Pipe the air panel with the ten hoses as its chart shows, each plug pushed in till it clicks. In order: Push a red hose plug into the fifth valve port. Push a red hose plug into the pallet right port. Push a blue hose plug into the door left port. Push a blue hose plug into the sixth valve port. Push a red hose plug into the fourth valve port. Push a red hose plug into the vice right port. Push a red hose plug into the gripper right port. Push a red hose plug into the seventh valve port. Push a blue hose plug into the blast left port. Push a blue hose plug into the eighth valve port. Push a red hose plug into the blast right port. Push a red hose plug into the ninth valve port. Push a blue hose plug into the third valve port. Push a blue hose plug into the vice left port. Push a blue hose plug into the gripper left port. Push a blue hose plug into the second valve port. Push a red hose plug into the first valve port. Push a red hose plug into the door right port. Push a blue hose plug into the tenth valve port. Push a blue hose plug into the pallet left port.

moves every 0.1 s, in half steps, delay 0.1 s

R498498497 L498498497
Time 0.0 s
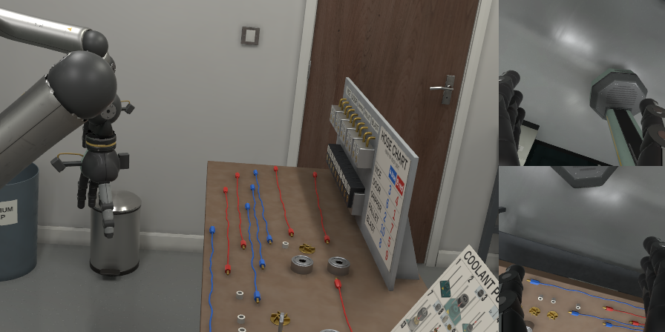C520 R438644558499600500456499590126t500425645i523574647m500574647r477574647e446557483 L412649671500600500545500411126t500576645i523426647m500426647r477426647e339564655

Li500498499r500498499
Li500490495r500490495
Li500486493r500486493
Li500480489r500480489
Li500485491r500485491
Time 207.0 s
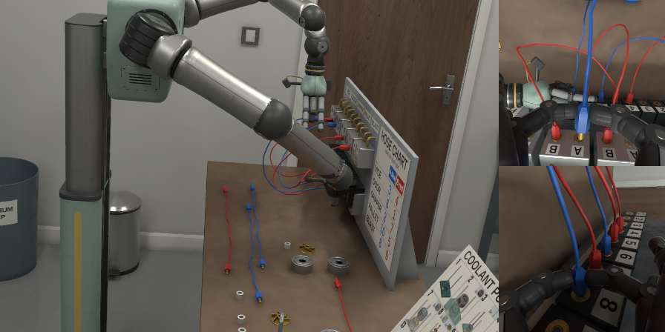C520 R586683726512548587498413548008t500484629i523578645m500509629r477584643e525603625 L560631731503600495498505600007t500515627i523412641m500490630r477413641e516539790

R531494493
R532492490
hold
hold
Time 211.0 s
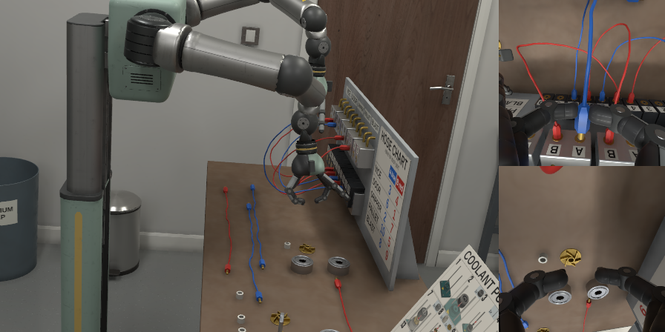C520 R560675668512596476599490511026t500477629i523603629m500521630r477602629e533572623 L561632728503600495498505600007t500515627i523412641m500490630r477413641e517539788

R493472418489516509500e500440484 L510516419
R494468415499500503500e488448442 L517520399
R474454422512482497500e470452392 L526526407
R454440434521466492500e448454359 L536532432497500499500
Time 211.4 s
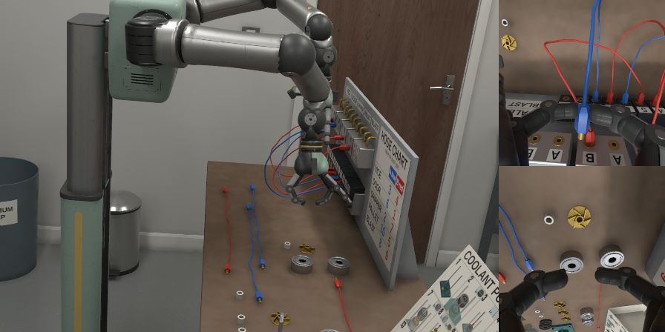C520 R558668651510596475599492510026t500477629i523603629m500521630r477602629e530560610 L566637710502600496498505600007t500515627i523412641m500490630r477413641e524543771

R438430446526458489500e424456345 L547538465497500499500
R431428455528454488500e400468348 L551542493
R433428461526454489500 L541536503
R439434464526458489500 L526528505
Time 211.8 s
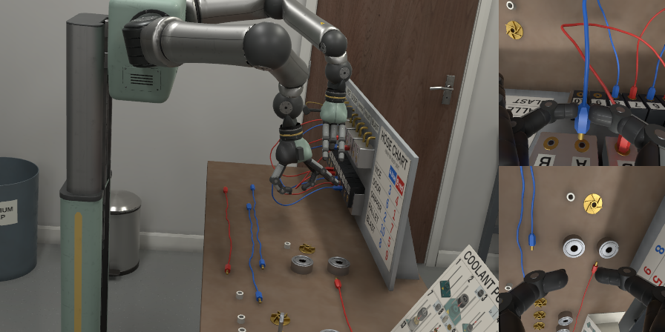C520 R545652640524597500589478539026t500477629i523603629m500521630r477602629e508552575 L577645705502600495498505600007t500515627i523412641m500490630r477413641e527550761

R453448472520468490500 L511514503
R468464482513478495500 L502506503
R484482493506488499500
R496494500502496499500
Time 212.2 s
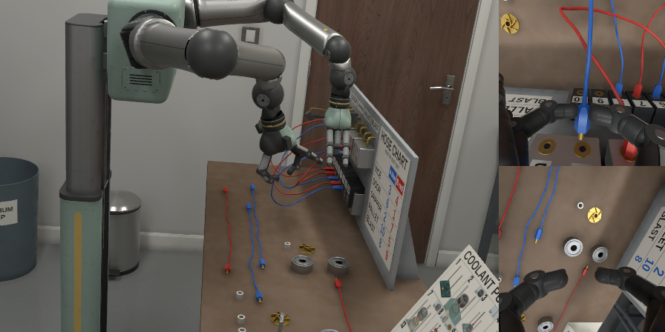C520 R538644635527595516580468551026t500477629i523603629m500521630r477602629e488555560 L578647705503600494498506600007t500515627i523412641m500490630r477413641e527552760

L500500504
hold
hold
hold
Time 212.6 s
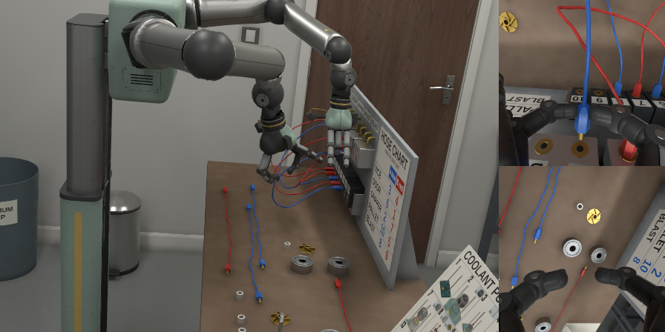C520 R538644635528595516580468552026t500477629i523603629m500521630r477602629e487556560 L579648705503600494498506600007t500515627i523412641m500490630r477413641e527552760

hold
hold
Re507492503 L507498503501498497500
L515496502502498496500
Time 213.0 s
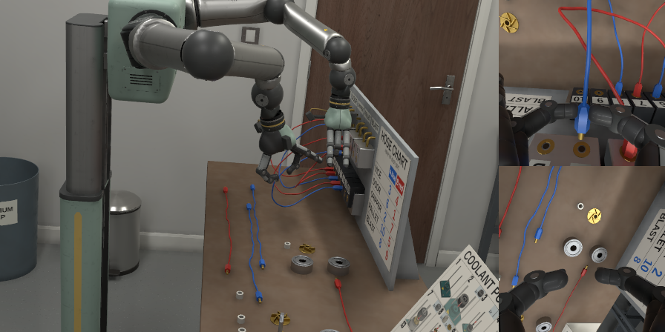C520 R538644635528595516580468552026t500477629i523603629m500521630r477602629e487555560 L579647705504600495497505600007t500515627i523412641m500490630r477413641e527551759

L515496502
L511500503
R497498502 L511502503499500498500
L509504504
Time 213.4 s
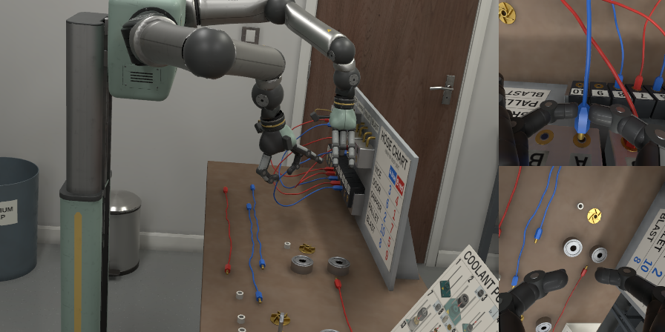C520 R538644635528595516580468552026t500477629i523603629m500521630r477602629e487555560 L583648705504600495497505600007t500515627i523412641m500490630r477413641e528552756

L509506504
L508504502
L505500501
L504496500
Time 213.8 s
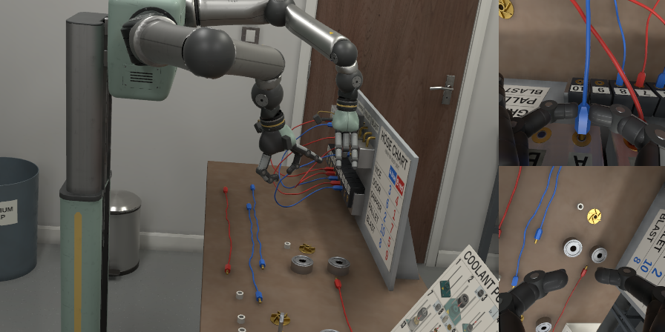C520 R538644635528595516580468552026t500477629i523603629m500521630r477602629e487555560 L585649705505600495497505600007t500515627i523412641m500490630r477413641e528553755

L506494499501506497500
L507492496500510496500
L507494496
L506494499499504498500
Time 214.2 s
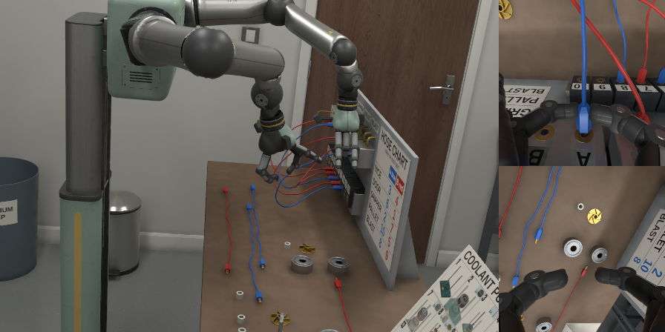C520 R538644635528595516580468552026t500477629i523603629m500521630r477602629e488555560 L586648705506600495501505600007t500515627i523412641m500491630r477413641e528552755

L503496498
hold
hold
L507494491500508493500
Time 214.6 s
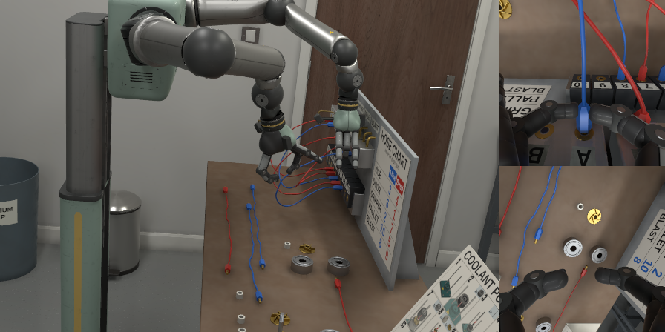C520 R538644635528595516580468552026t500477629i523603629m500521630r477602629e487555560 L586648705506600495502505600007t500515627i523412641m500491630r477413641e528552754

L513492490501516490500
L515492491500512493500
L516494492498506497500
L519496493t500484490m500524481
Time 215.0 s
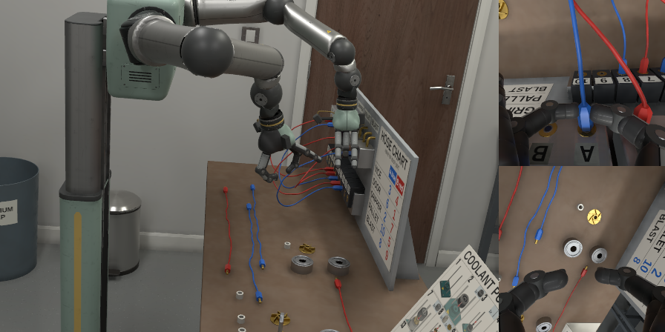C520 R537644635528595515579468552026t500477629i523603629m500521630r477602629e488555560 L587648705510599495508504600007t500516628i523412641m500491630r477413641e528552755

L521496492
L521494492
hold
L515492491
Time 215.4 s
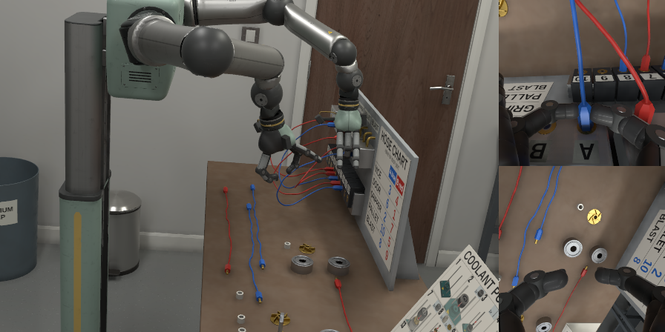C520 R537644635528595515580468552026t500477629i523603629m500521630r477602629e488555560 L588648705510599495508504600007t500516628i523412641m500491630r477413641e528552754

hold
L515492491
R502500499
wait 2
L514492492
L509492492
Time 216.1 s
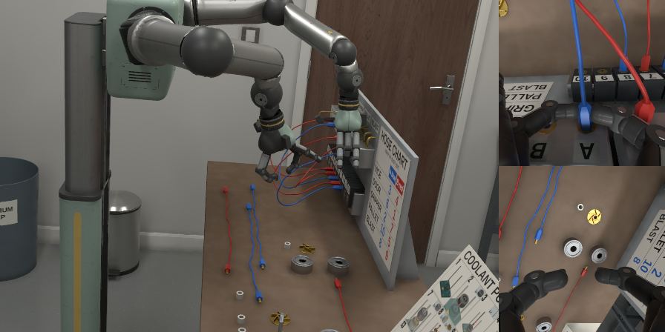C520 R537644635528595515580468552026t500477629i523603629m500521630r477602629e488555560 L588648705510599495508504600007t500516628i523412641m500491630r477413641e528552754

L503494493
L499496494t500487493m500519487
L496496493t500496498m500507496
Lt500501500m500501500
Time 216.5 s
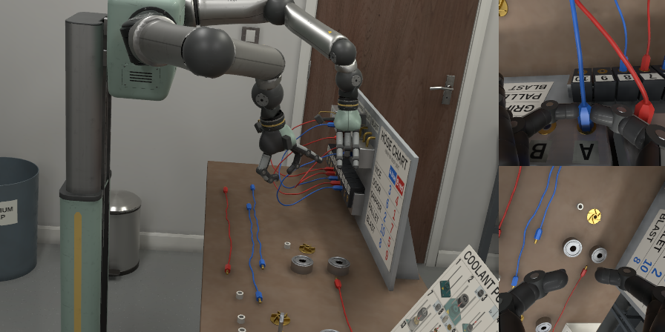C520 R538644635528595516580468552026t500477629i523603629m500521630r477602629e488555560 L588648705511599495509504600008t500516628i523412641m500491630r477413641e528552756

L497494495m500499500
L495490496
L489476497t500499499m500499499
L480462498t500499499
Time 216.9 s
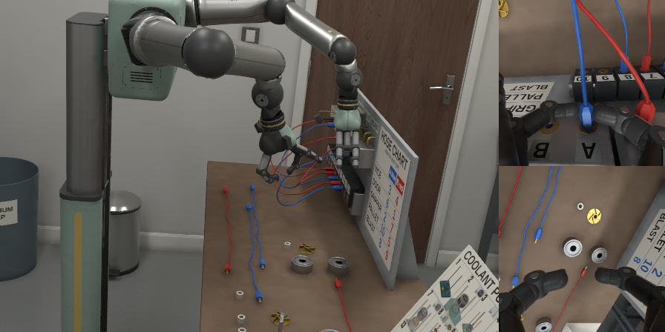C520 R538644635528595516580468552026t500477629i523603629m500521630r477602629e487555560 L587647704511599495509504599012t500520629i523412641m500490630r477413641e528550756

L459448501t500503499i500499499m500495500r500499499
L439442506500498500500t500506500i500492495m500490501r500492494e488454538
L426452521497490499500t500505501i500491494m500490501r500488491
L421468540495478499500t500502501i500490492r500489492
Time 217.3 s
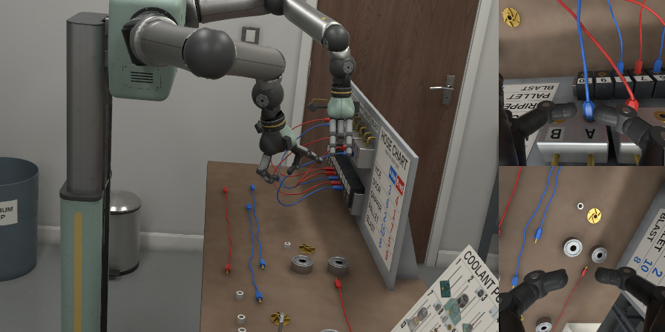C520 R538644635528595516580468552026t500477629i523603629m500521630r477602629e487555560 L578636705512599495508504600021t500523628i523409638m500484630r477410639e525541767

L423490567491464501500t500499500i500491493r500491493
L428506587487452501500t500499500
L429514596486448499500i500496496r500496497e455518620
L427516597486446499500
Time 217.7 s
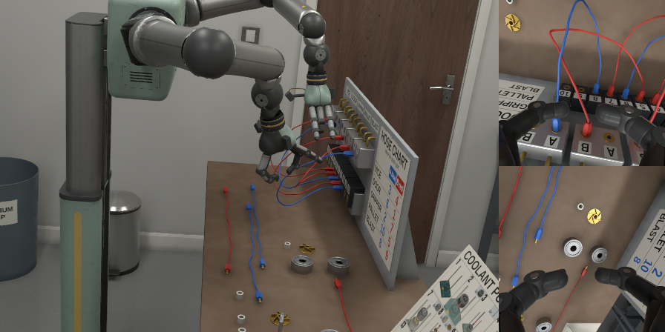C520 R538644635528595516580468552026t500477629i523603629m500521630r477602629e488555560 L562635720515598491478512597026t500523628i523398630m500479631r477399631e517543792

L427516597486444499500i500499499
L427518597486444499500
L431516595487446498500i500497498
L431516595487444498500i500497497r500498498e407524590
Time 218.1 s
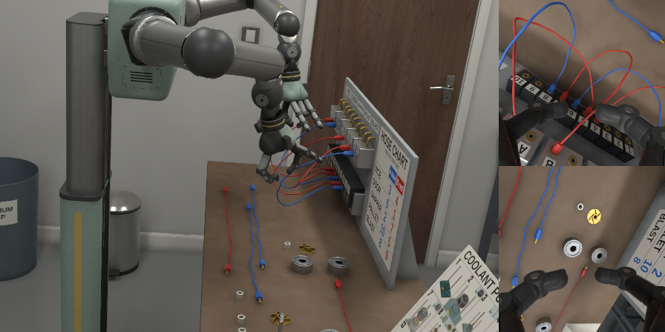C520 R538644635528595516580468552026t500477629i523603629m500521630r477602629e487555560 L547639741521597487441523578026t500523629i523400631m500479631r477399631e500550817

L435516590487448498500i500498498
L442514579489456497500
L457512556493468500500
L475506529496482500500
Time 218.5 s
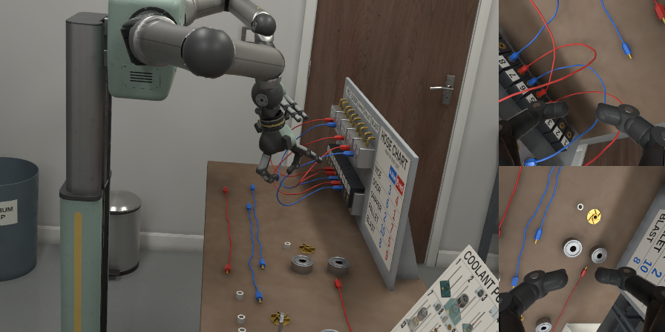C520 R538644635528595516580468552026t500477629i523603629m500521630r477602629e487555560 L533643759528595487418531549026t500523629i523398629m500479631r477399631e480556832

L490502511
L498500501500498500500
hold
hold
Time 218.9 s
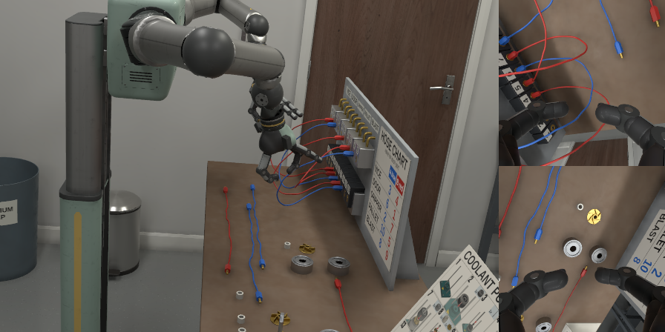C520 R538644635528595516580468552026t500477629i523603629m500521630r477602629e488555560 L532643762529595487416531544026t500523629i523398629m500479631r477399631e477557833

B499500500
B492499500
B478496500
B463494501
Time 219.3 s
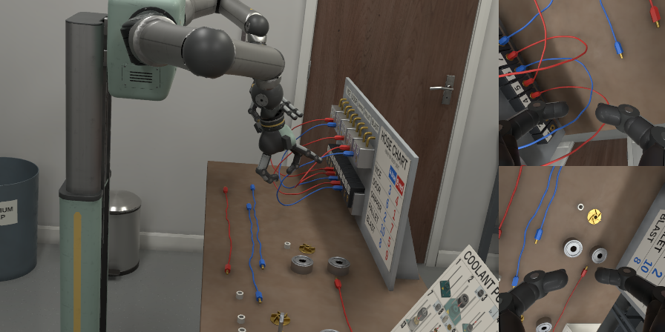C520 R536644635527595515580469552026t500477629i523603629m500521630r477602629e483555559 L530644762528595487416531544026t500523629i523398629m500479631r477399631e473557832

B452492501
B446491500
B446491500
B452493501
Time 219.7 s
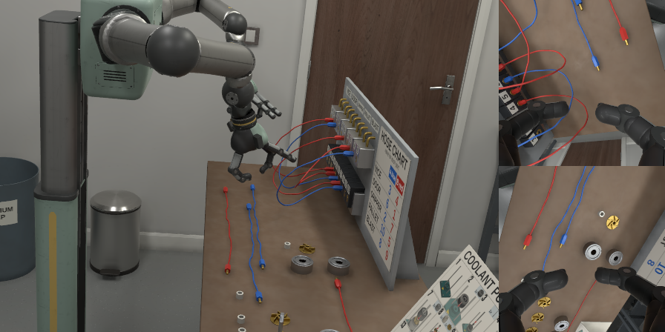C520 R513643630528595516579468552026t500477629i523603629m500521630r477602629e461555554 L507643757529595487416532544026t500523629i523398629m500479631r477399631e450557828

L511504503 B463494501
B478496500
hold
hold
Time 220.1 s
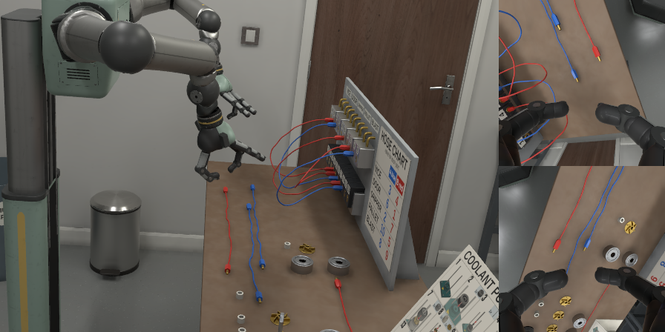C520 R499643627528595516579468552026t500477629i523603629m500521630r477602629e451555552 L493643754529595488416532544026t500523629i523398629m500479631r477399631e440557825

hold
hold
hold
hold
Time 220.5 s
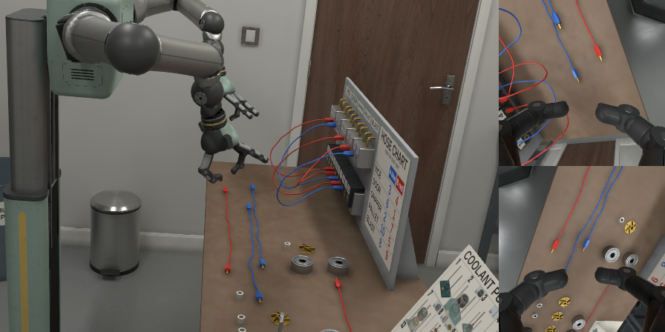C520 R502644628527595516580469552026t500477629i523603629m500521630r477602629e451555552 L496644754528595487415531543026t500523629i523398629m500479631r477399631e440557825

hold
hold
hold
hold
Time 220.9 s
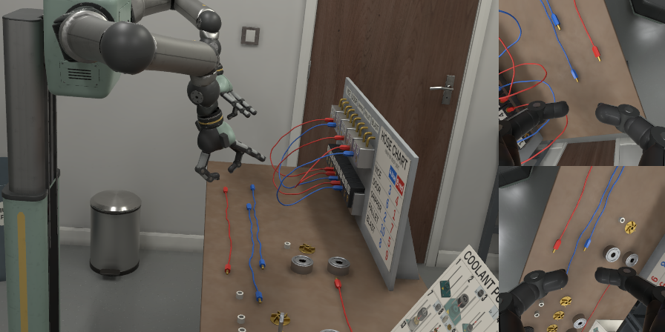C520 R501644627528595516579468552026t500477629i523603629m500521630r477602629e451555552 L494643754529595487416531544026t500523629i523398629m500479631r477399631e440557825

R498506504498502501500 L497508499501496502500
R497520511498506504500 L498522497500490504500
R503550524496512509500 L504556491503478512500
R509578539493518516500 L510588485504466519500
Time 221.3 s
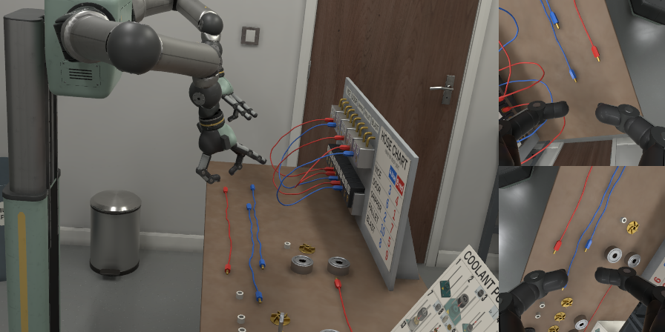C520 R501647629526596513582471549026t500477629i523603629m500521630r477602629e459555557 L495647754527596489412529538026t500523629i523398629m500479631r477399631e446558822

R513600548491524520500e609524589 L513610483504458523500e595532441
R513608553492526521500e603540599 L513618483505456525500
R508606553491524520500e588550601 L512612481505460520500
R505600551493522516500e569554596 L507602477505468516500
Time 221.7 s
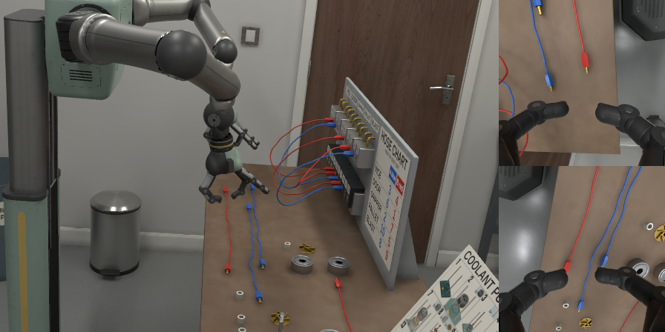C520 R504670640512599504593487535026t500477629i523603629m500521630r477602629e481563577 L498672750510599499401510510026t500523629i523398629m500479631r477399631e466567808

R503590545494516510500 L507584477502480508500
R503574536497508507500 L510564478499492503500
R502554527 L508542481
R501536518 L504524488
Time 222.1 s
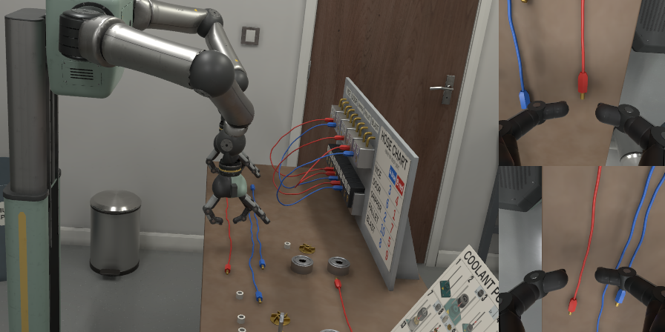C520 R505689649504600499597497526026t500477629i523603629m500521630r477602629e488574592 L501690746504600502400504497026t500523629i523398629m500479631r477399631e472577799

R501518509 L501510495
R499506503 L499500498
hold
hold
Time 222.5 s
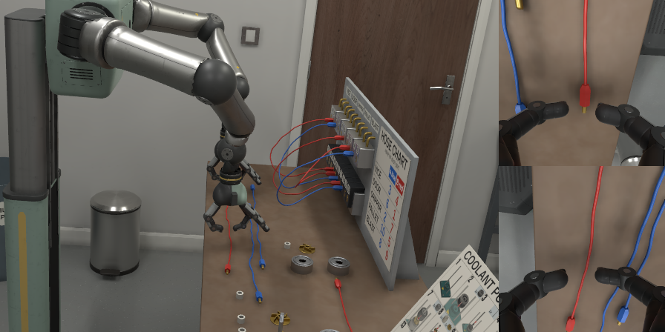C520 R505693651504600499596496526026t500477629i523603629m500521630r477602629e489577593 L501692744504600501400504497026t500523629i523398629m500479631r477399631e473578798

hold
hold
hold
L500498500
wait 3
L497504499
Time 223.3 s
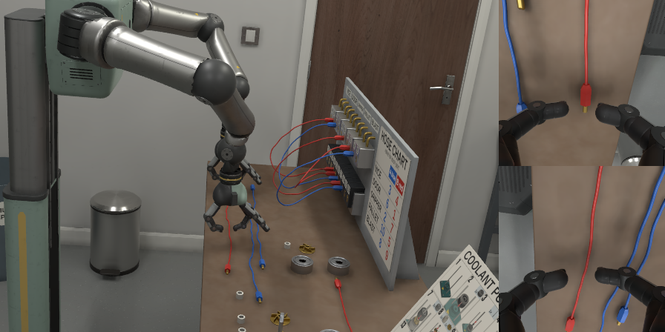C520 R505693651504600499596496526026t500477629i523603629m500521630r477602629e489576593 L502692745504600501400504497026t500523629i523398629m500479631r477399631e473578798

L497512499502498499500
L496520500502494499500
L495528499500492500500
R500498500 L496530498500494500500
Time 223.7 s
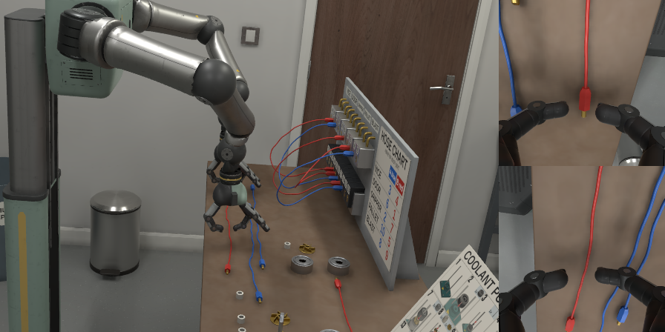C520 R505693651504600499596496526026t500477629i523603629m500521630r477602629e489576593 L501696745504600502400504494026t500523629i523398629m500479631r477399631e473581797

L497528499500496500500
L496524500
L496522500
L497514499t500497500m500503500r500498498
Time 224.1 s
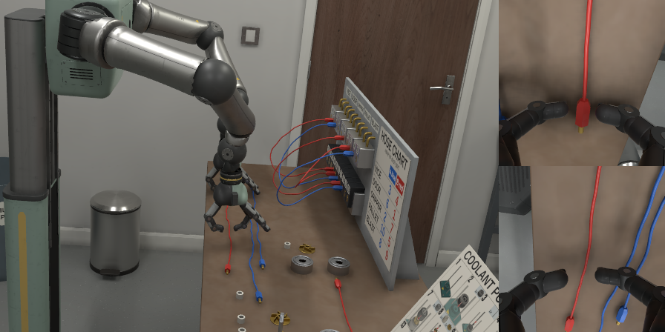C520 R506693651504600499596496526026t500477629i523603629m500521630r477602629e489576593 L501702744504600502400504492026t500523628i523398629m500479631r477399631e473585796

Lt500495500m500505500
Lt500496501
Lt500497501m500505500
Lt500498501m500505500
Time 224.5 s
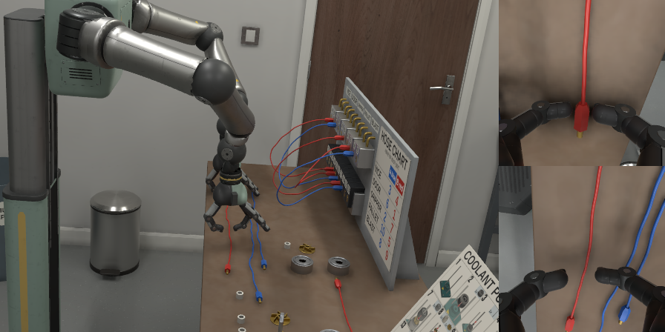C520 R506693651504600499596496526026t500477629i523603629m500521630r477602629e489576593 L501703744504600502400504492017t500519628i523398629m500484630r477399630e473585796

L498504501t500498501m500505500
Lt500497501m500505500
Lt500499500m500504498r500499499
Lt500493497i500505504m500514492r500501501
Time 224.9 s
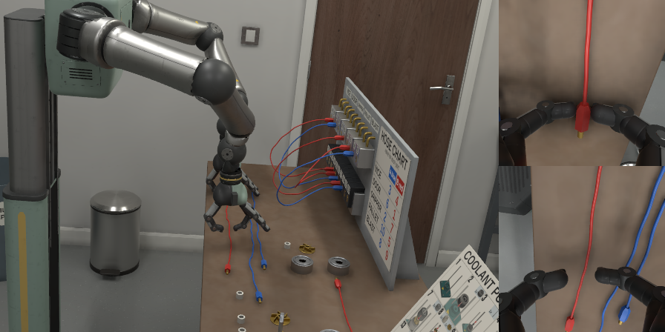C520 R506693651504600499596496526026t500477629i523603629m500521630r477602629e489576593 L501702744504600502400504492012t500517628i523398629m500487631r477399631e473585796

L498502501t500487492i500506505m500522484r500504503
L498502501t500485491i500506505m500524482r500507506
R497498499 L498504501t500484491i500506505m500524483
Li500506505m500523486r500506505
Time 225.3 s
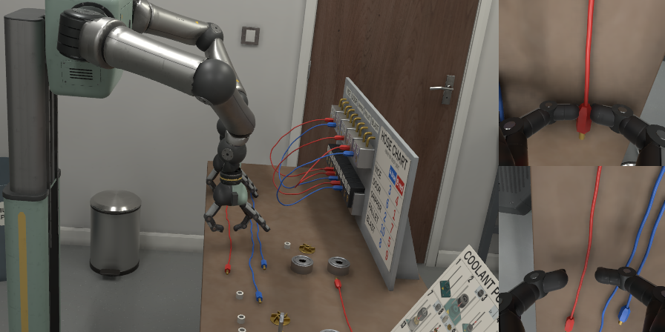C520 R506693651504600499596496526026t500477629i523603629m500521630r477602629e489576593 L501703744504600502400504492008t500517627i523403634m500491627r477403634e473585796

Li500506505m500522487r500507505
Lt500483490i500506505r500507505
Li500507505
hold
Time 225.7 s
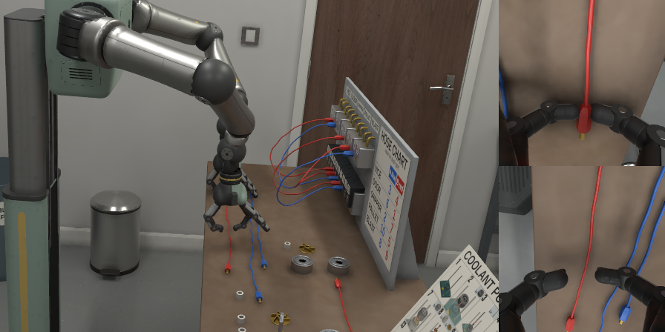C520 R505693651504600499596496526026t500477629i523603629m500521630r477602629e489576593 L502703744505600502400505492008t500516628i523405636m500491628r477406636e473585796

Lr500506504
hold
hold
Lr500507504
hold
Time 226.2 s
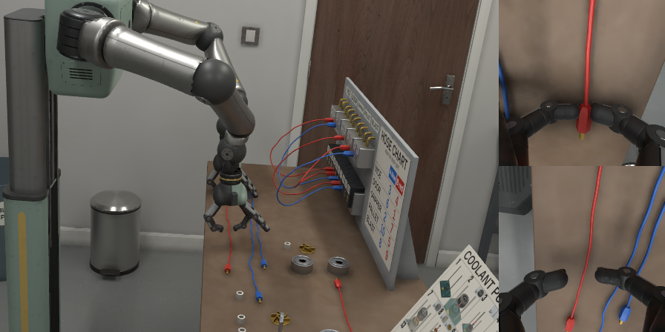C520 R505693651504600499596496526026t500477629i523603629m500521630r477602629e489576593 L502702744506600502401506492008t500516628i523406636m500491628r477407637e473585796

hold
hold
L497496502501500502500
L495490503
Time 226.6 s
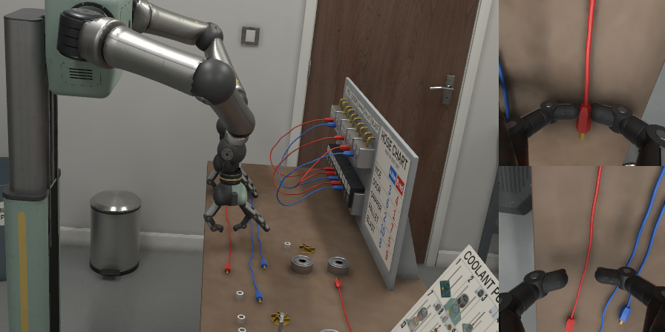C520 R505693651504600499596496526026t500477629i523603629m500521630r477602629e489576593 L502702744506600502401506492008t500516628i523406637m500491628r477408637e473585796

L493474509t500483488i500505503m500522487r500507504
L496456516499500503500i500504503r500507504
L498450536i500504502r500507504
L495454561i500503502r500507503
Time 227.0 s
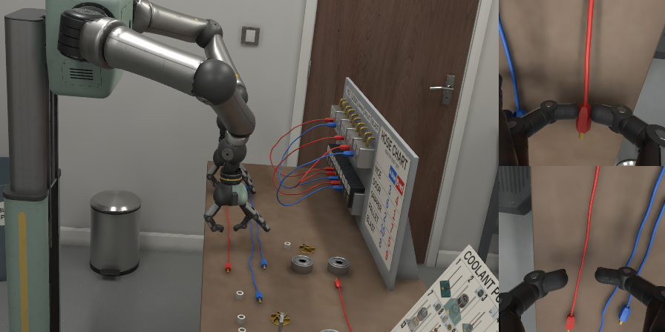C520 R506693651504600499596496526026t500477629i523603629m500521630r477602629e489576593 L501696747505600502400505492008t500516628i523412640m500491628r477416642e470580801

L494458580e459462552
L495464594i500502501r500503501e451464555
L495468594i500501500e450470549
L493472586
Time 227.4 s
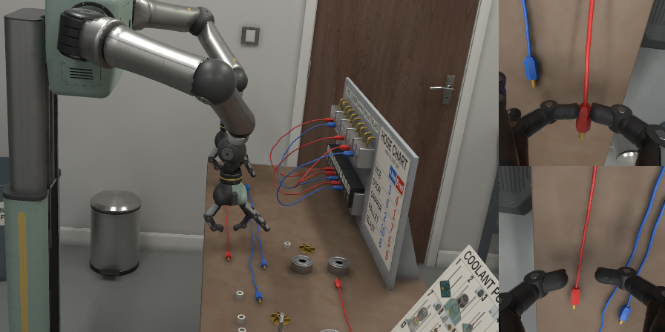C520 R505693651504600499596496526026t500477629i523603629m500521630r477602629e489576593 L500687766504600502400505492008t500516628i523415643m500491628r477422645e459572814

L494478557i500502501m500522487
L496486533i500504502
L498492513
hold
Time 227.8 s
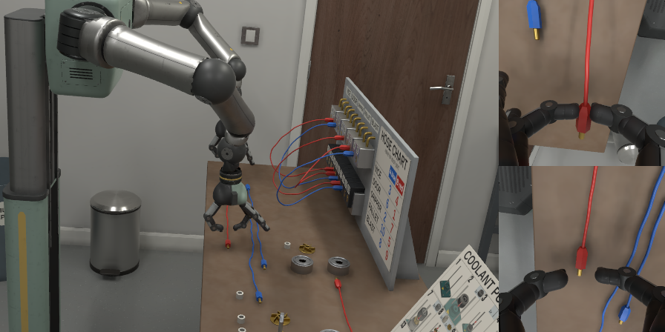C520 R505693651504600499596496526026t500477629i523603629m500521630r477602629e489576593 L499683777504600502400504492008t500516628i523418644m500491629r477422645e452570819

L499498498
Lt500483487i500502501m500521488
R497500499
R498508501500506500500
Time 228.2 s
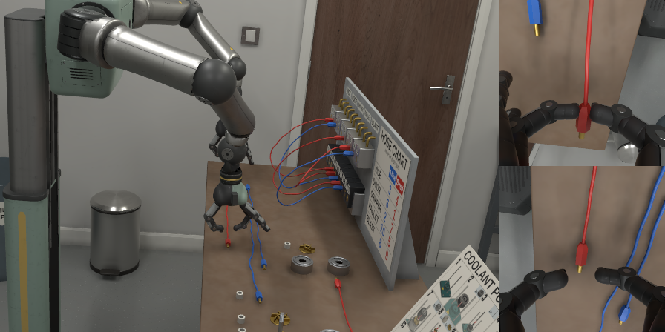C520 R506693651504600499596496526026t500477629i523603629m500521630r477602629e489576593 L500683777504600502400504492008t500516628i523420644m500491629r477422645e452570818

R500516504502512499500
R501526509502518499500
R501532509500522500500
R500530507500518500500
